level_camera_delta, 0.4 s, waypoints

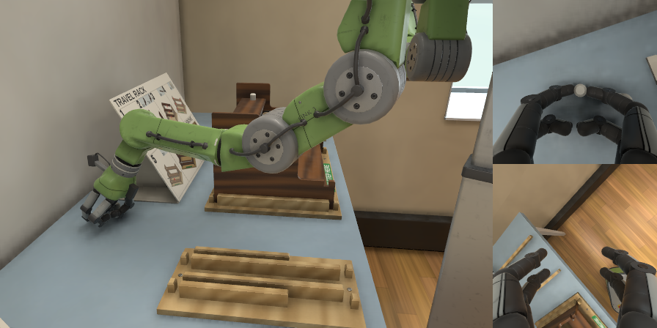R 471 210 1325, 4 95 31, 66 21 -73, 82, tips 18 -49 146, 18 49 147, -18 49 147, -18 -49 147. L -339 452 751, -48 88 1, 36 19 91, 14, tips 18 22 136, 18 -7 142, -18 -11 109, -18 11 108. Base. Camera 458, 0 38 93, 100 0 0

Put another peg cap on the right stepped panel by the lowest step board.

R500500500500500500501t500499500i500500500m500500500r500499500 L501498501500500500486t500493498i500506496m500499500r500500500 B500500500
